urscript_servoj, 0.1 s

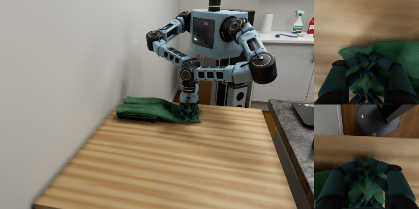R joints 73 -10 -107 93 -108 76 143, 263 129 866, 0 1 -100, -81 58 0, 5, tips 18 -12 129, 19 9 128, -19 12 129, -19 -12 129. L joints 42 66 -72 127 -121 81 26, 332 225 866, -1 -1 -100, 82 -58 0, 1, tips 19 12 128, 19 -6 126, -19 -10 128, -19 9 128. Torso joints 759. Base. Camera 909 1108 1425, -38 -82 -43, -90 43 -2
servoj([1.2818, -0.1696, -1.8744, 1.6196, -1.8820, 1.3341, 2.4890]) # right
rq_move(244) # right
set_thumb([0.018, -0.012, 0.129]) # right
set_index([0.019, 0.009, 0.128]) # right
set_middle([-0.019, 0.012, 0.129]) # right
set_ring([-0.019, -0.012, 0.129]) # right
servoj([0.7268, 1.1447, -1.2528, 2.2241, -2.1072, 1.4071, 0.4495]) # left
rq_move(252) # left
set_thumb([0.019, 0.012, 0.128]) # left
set_index([0.019, -0.006, 0.126]) # left
set_middle([-0.019, -0.010, 0.128]) # left
set_ring([-0.019, 0.009, 0.128]) # left
set_torso([0.759])
set_base([0.000, 0.000, 0.0000])

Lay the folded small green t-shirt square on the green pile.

servoj([1.2820, -0.1643, -1.8741, 1.6123, -1.8772, 1.3329, 2.4765]) # right
rq_move(255) # right
set_thumb([0.019, -0.010, 0.130]) # right
set_index([0.019, 0.008, 0.128]) # right
set_middle([-0.019, 0.009, 0.129]) # right
set_ring([-0.019, -0.010, 0.128]) # right
servoj([0.7275, 1.1290, -1.2559, 2.2055, -2.1122, 1.4072, 0.4460]) # left
rq_move(255) # left
set_thumb([0.019, -0.001, 0.123]) # left
set_index([0.019, 0.010, 0.119]) # left
set_middle([-0.019, 0.012, 0.117]) # left
set_ring([-0.019, -0.011, 0.118]) # left
set_base([0.000, 0.000, -0.0003])
